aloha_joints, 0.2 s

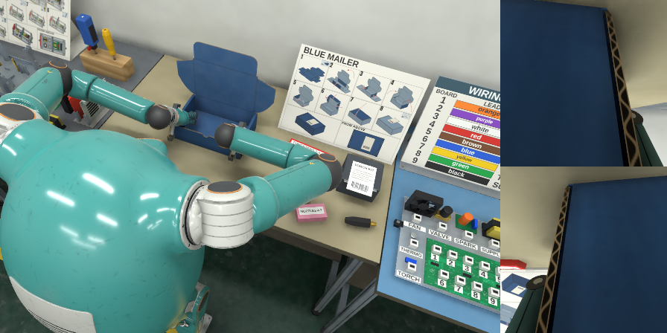R joints 66 44 -77 112 18 -82 0, 520 -115 826, 70 -5 -71, 3 100 -5, 5, tips 0 -10 145, 12 12 145, -12 12 146. L joints 70 46 -83 113 15 -80 8, 523 126 827, 74 5 -67, -6 100 2, 5, tips 0 11 144, 12 -11 145, -12 -11 146. Torso joints 473. Base. Camera -243 -363 1734, 57 17 -80, 36 -93 5
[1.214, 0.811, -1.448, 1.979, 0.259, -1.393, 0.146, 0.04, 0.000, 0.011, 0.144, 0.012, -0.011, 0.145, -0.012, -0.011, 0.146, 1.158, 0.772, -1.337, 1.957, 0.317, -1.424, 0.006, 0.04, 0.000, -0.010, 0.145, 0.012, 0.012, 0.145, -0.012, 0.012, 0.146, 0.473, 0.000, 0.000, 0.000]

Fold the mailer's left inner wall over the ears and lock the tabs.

[1.242, 0.839, -1.422, 1.976, 0.389, -1.350, 0.085, 0.03, 0.000, 0.012, 0.144, 0.012, -0.011, 0.145, -0.012, -0.012, 0.146, 1.171, 0.797, -1.316, 1.962, 0.386, -1.391, -0.028, 0.03, 0.000, -0.011, 0.145, 0.012, 0.012, 0.146, -0.012, 0.012, 0.146, 0.472, 0.000, 0.000, 0.000]
